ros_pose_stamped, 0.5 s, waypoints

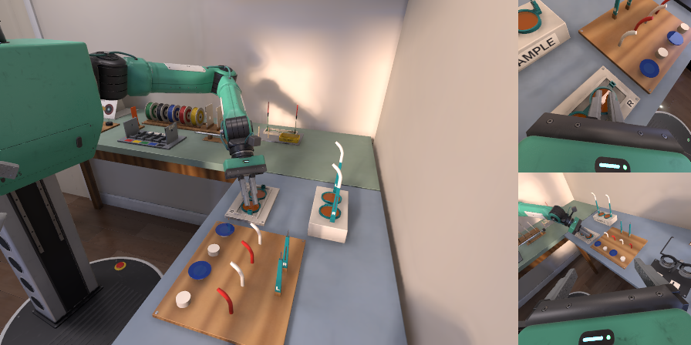R 434 -203 266, 44 72 -53, 84 -55 -5, 110. L 565 227 29, 45 -46 -76, -72 -69 0, 12. Base. Camera 839 -321 456, -37 80 -48, 90 43 2
right_pose: {position: {x: 0.4339, y: -0.2031, z: 0.2661}, orientation: {x: -0.774, y: -0.406, z: -0.418, w: 0.249}}
right_gripper: {position: 0.1100}
left_pose: {position: {x: 0.5652, y: 0.2267, z: 0.0294}, orientation: {x: 0.864, y: -0.368, z: 0.316, w: 0.134}}
left_gripper: {position: 0.0119}
base: {forward: 0.0000, left: 0.0000, turn_left: 0.000}

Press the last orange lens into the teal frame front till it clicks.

right_pose: {position: {x: 0.4334, y: -0.2033, z: 0.2663}, orientation: {x: -0.774, y: -0.406, z: -0.417, w: 0.249}}
left_pose: {position: {x: 0.5648, y: 0.2258, z: 0.0130}, orientation: {x: 0.864, y: -0.368, z: 0.316, w: 0.134}}
base: {forward: 0.0001, left: 0.0000, turn_left: 0.000}
